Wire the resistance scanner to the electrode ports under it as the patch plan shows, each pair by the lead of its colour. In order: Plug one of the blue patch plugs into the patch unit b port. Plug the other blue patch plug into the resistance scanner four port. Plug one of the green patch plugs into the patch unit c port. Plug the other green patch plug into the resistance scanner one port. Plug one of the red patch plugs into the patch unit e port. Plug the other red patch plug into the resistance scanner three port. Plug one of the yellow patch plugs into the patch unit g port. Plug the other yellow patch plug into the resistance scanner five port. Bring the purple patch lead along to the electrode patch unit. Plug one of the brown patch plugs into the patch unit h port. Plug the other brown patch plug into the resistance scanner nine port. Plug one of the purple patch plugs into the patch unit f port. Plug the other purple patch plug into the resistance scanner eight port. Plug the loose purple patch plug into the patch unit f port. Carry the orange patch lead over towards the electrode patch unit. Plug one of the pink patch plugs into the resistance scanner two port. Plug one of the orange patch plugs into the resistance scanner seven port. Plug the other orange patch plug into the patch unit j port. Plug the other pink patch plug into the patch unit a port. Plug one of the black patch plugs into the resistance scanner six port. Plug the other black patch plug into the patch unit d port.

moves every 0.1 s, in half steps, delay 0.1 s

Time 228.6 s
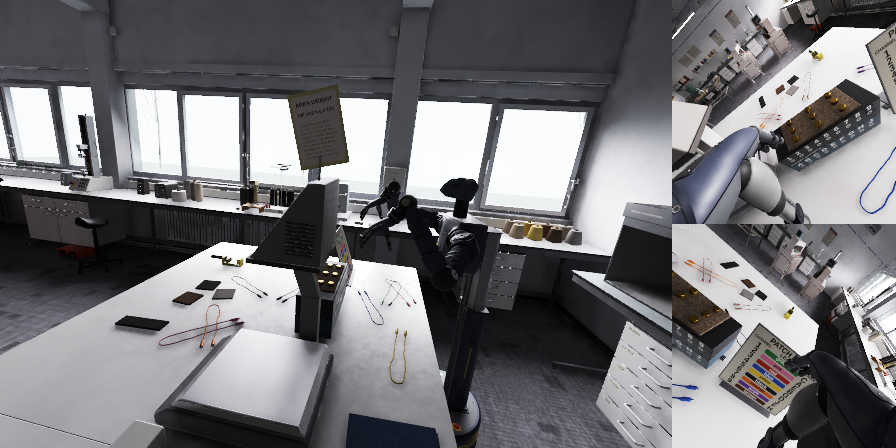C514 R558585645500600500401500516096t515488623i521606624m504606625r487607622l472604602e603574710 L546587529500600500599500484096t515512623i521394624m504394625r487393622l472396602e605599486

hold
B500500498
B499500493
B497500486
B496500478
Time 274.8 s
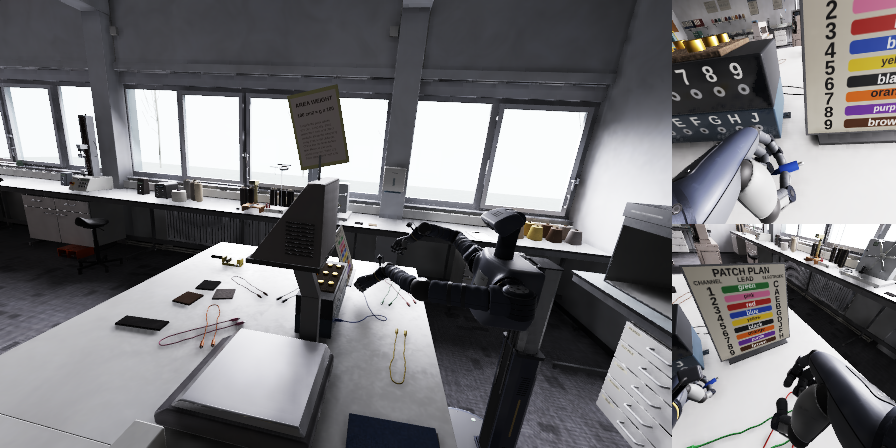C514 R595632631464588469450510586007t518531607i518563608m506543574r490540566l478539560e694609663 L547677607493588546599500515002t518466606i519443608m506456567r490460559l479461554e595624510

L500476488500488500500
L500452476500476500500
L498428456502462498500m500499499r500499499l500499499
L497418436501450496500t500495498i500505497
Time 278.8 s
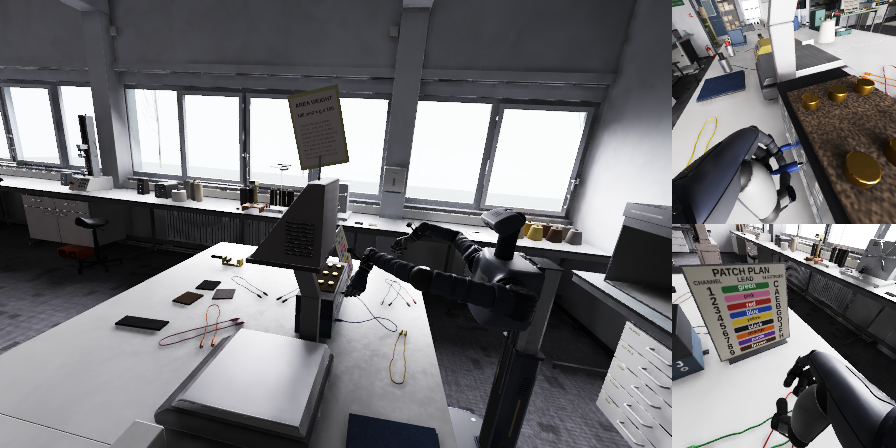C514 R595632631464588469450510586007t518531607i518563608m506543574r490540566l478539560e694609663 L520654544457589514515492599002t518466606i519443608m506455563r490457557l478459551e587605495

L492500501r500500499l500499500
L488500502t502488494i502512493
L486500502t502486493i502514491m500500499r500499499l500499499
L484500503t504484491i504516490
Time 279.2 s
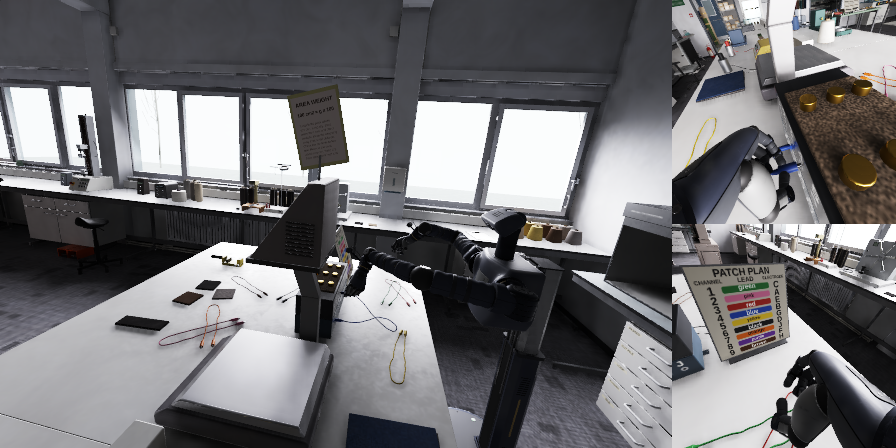C514 R596632631464588469450510586007t518531607i518563608m506543574r490540566l478539560e694609663 L519654544457589514515492599001t517465606i518443608m506455563r490457556l478458551e588606496

L482502503t504482490i504517489
L480502503t505480489i505519487
L478502504t505480488i505520486
L478502504t505480488
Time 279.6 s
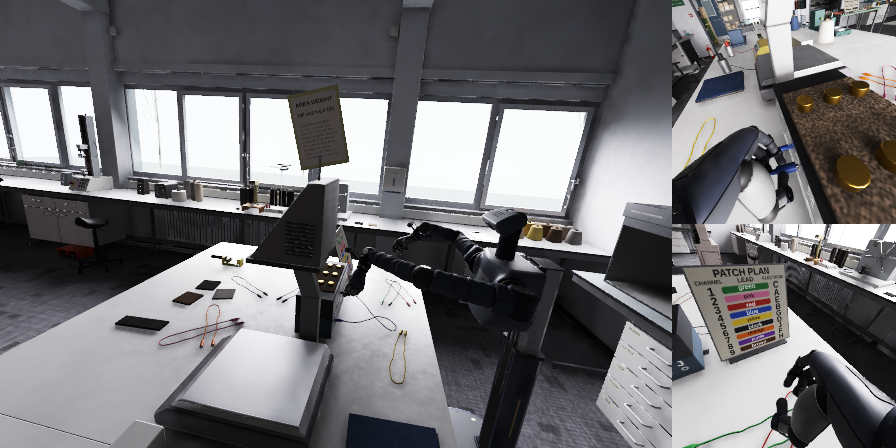C514 R596631631463588469450509586007t518531607i518563608m506543574r490540566l478539560e694609663 L518653544457589514515492599000t515464605i518443608m506455563r490457556l478458551e589606498

L478504502
hold
L486504500
L492502499
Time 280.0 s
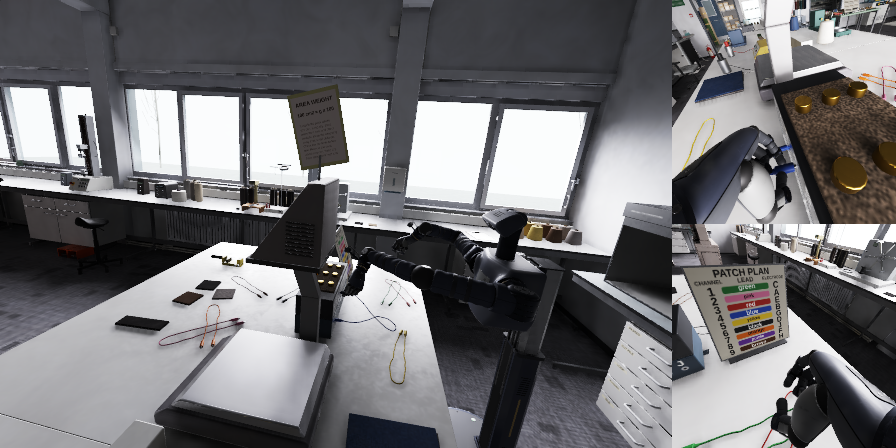C514 R596631631463588469450509586007t518531607i518563608m506543574r490540566l478539560e694609663 L518653544457589514515492599000t513464605i518443608m506455563r490457556l478458551e589606499

L494502501
hold
hold
L486502502
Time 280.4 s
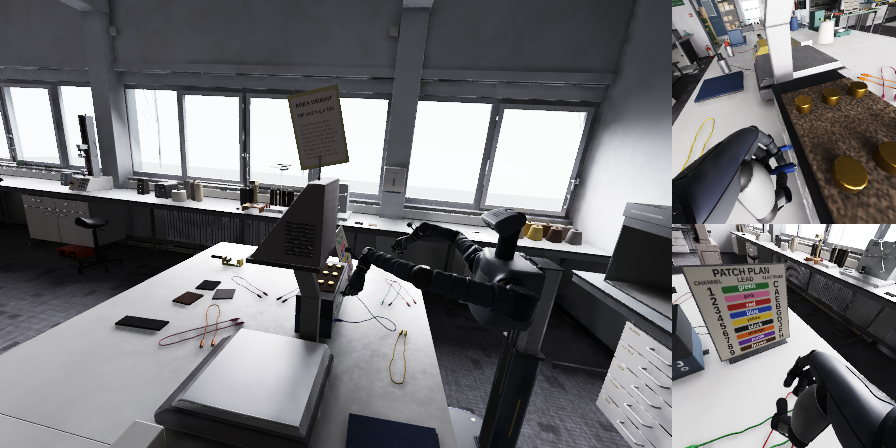C514 R596632631464588469450510586007t518531607i518563608m506543574r490540566l478539560e694609663 L518653544457589514515492599000t514464605i518443608m506455563r490457556l478458551e589606498

L480502503
L476502504
L478502504
hold
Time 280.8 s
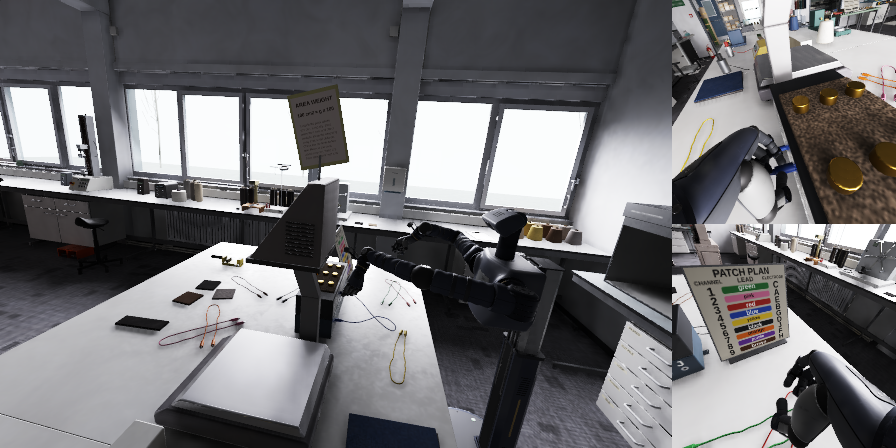C514 R596631631463588469450509586007t518531607i518563608m506543574r490540566l478539560e694609663 L517654545458589514515492599000t513464605i518443608m506455563r490457556l478458551e589607500

L480502502
hold
hold
L484500501
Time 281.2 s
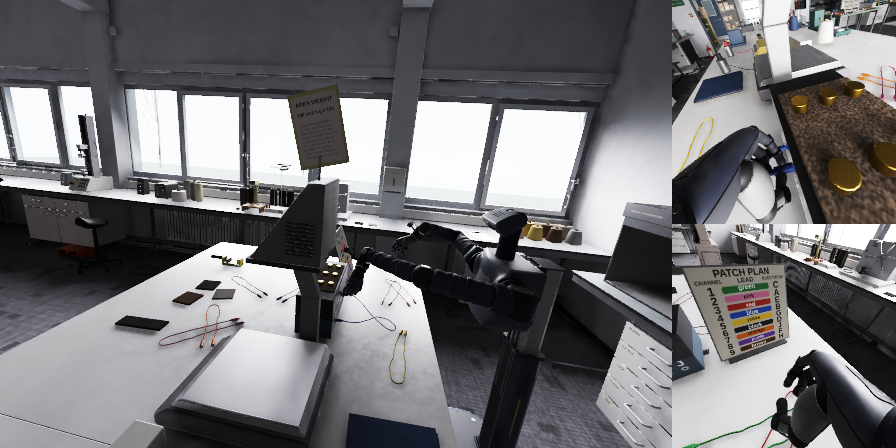C514 R596631631463588469450509586007t518531607i518563608m506543574r490540566l478539560e694609663 L516654545457589514515492599000t513464605i518443608m506455563r490457556l478458551e590607501

L486500500
hold
hold
hold
L494500499t504490495i503512494
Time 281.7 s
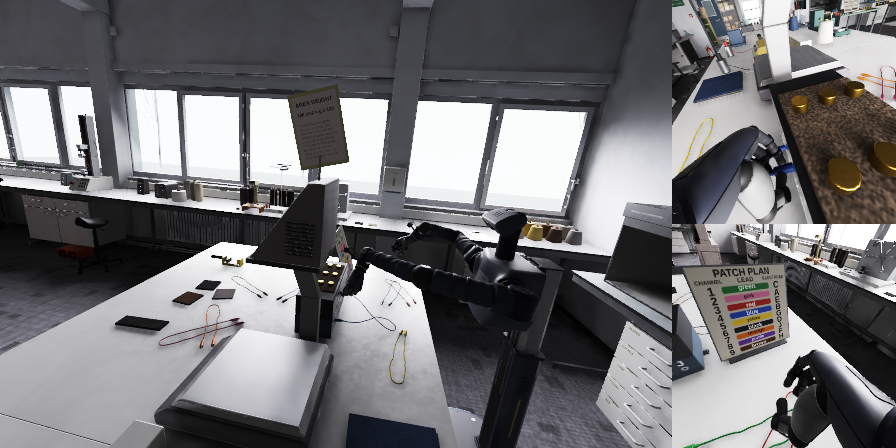C514 R596631631463588469450509586007t518531607i518563608m506543574r490540566l478539560e694609663 L516654545457589514515492599000t513464605i518443609m506455563r490457556l478458551e589607501

L500500498t500500499i500501500
Lt499502500i498499500
L500498502t499503501i495497499
L510496500t500504500i498496499
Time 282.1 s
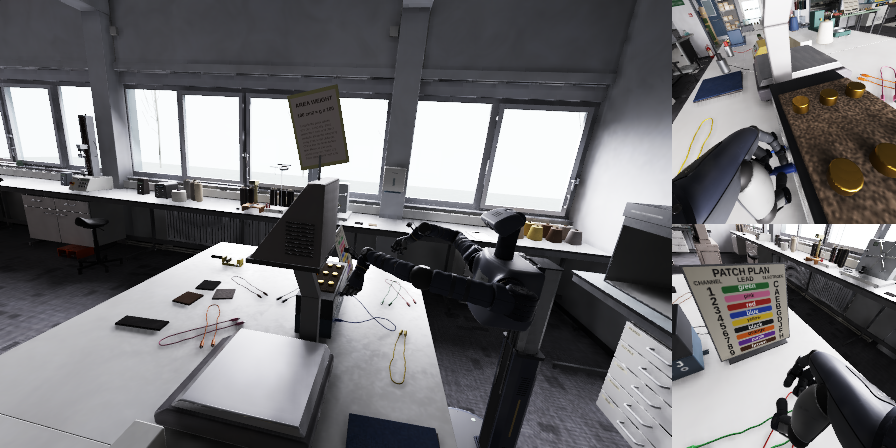C514 R595632631464588469450510586007t518531607i518563608m506543574r490540566l478539560e694609663 L516654544457589514515492599001t512465605i520442609m506455563r490457556l478458551e589606499

L524492496t500503501
L553484489t500500499
L580476482t503500500i500498500m500501505r500500503l500501501
L597470475500502500500t504500500m500502507r500502506l501502505e489454429
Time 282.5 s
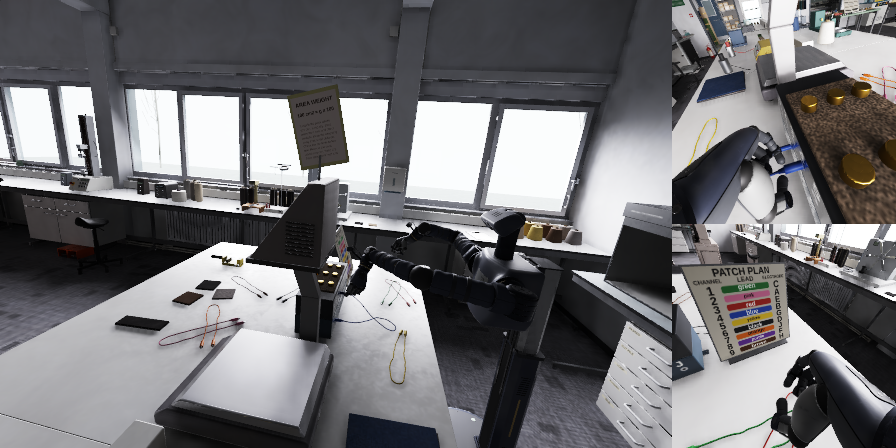C514 R595632631464588469450510586007t518531607i518563608m506543574r490540566l478539560e694609663 L522652544457589514515492599007t512468606i518438608m506455563r490457556l478458551e587604493

L602470470500504500500i500499500m500501509r500501504l500502504e499432435
L597476450496514501500t502500501r500502505l501502505e507420426
L585482428492524503500m500499504r500502503l501501504e512428408
L565482407492528503500i500501499r500502503l501501504e517442391
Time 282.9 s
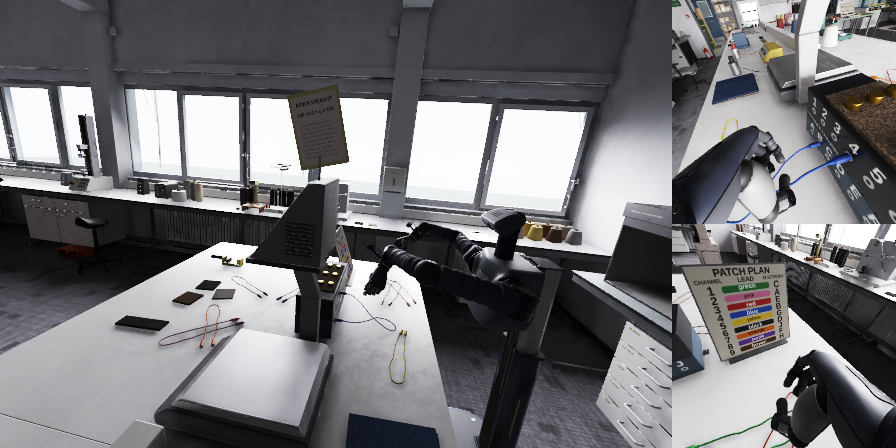C514 R595632631464588469450510586007t518531607i518563608m506543574r490540566l478539560e694609663 L543646536456588516521493598007t516469606i518437608m506457572r490458561l478460555e586591478

L544480395496526501500t501500500r500500502l500500502e521462380
L529480389500522498500m500500501r500500502l500500501e530476369
L521480387499520496500
L519478387501518496500
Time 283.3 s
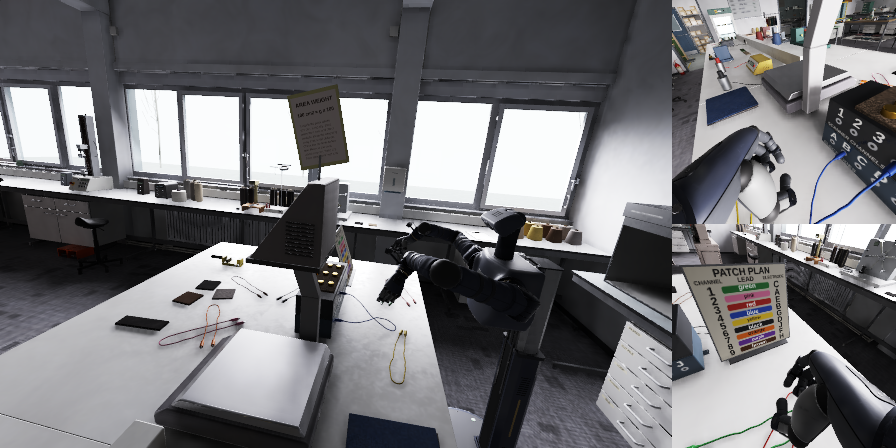C514 R595632631464588469450510586007t518531607i518563608m506543574r490540566l478539560e694609663 L554642515457588522539496592007t517468606i518437608m506456574r490460565l479461559e591582452

L519478389502516498500
L517478389502518498500
L517478389502518498500
L517478387502518498500
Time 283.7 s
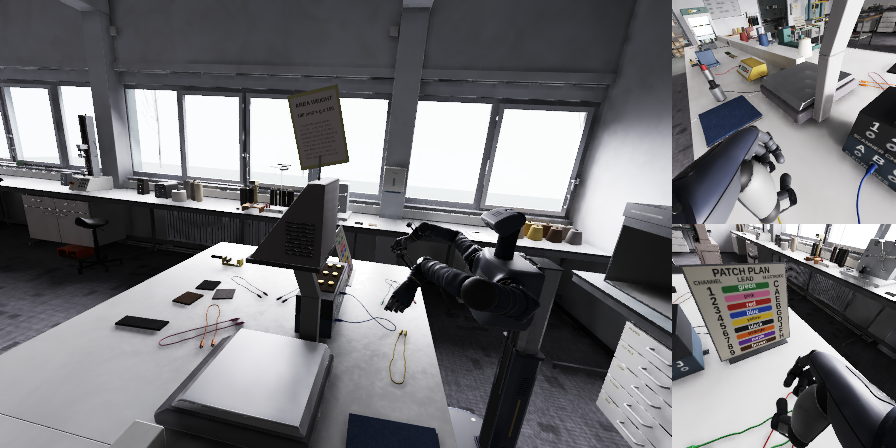C514 R595632631464588469450510586007t518531607i518563608m506543574r490540566l478539560e694609663 L558637491462588529552494586007t517468606i518437608m507456574r490460566l479461559e605584422

L517478389502518500500
L519478389502522498500
L520478393502528498500
L517482412504530497500
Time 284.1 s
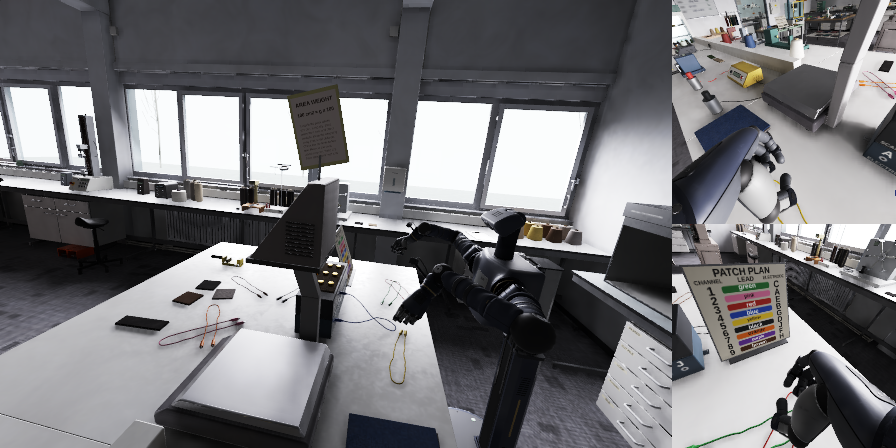C514 R595632631464588469450510586007t518531607i518563608m506543574r490540566l478539560e694609663 L562632467468588535564492577007t517468606i518437608m507456574r490460566l479461559e629597397

L513490437502526498500
L507494468500516500500
hold
hold
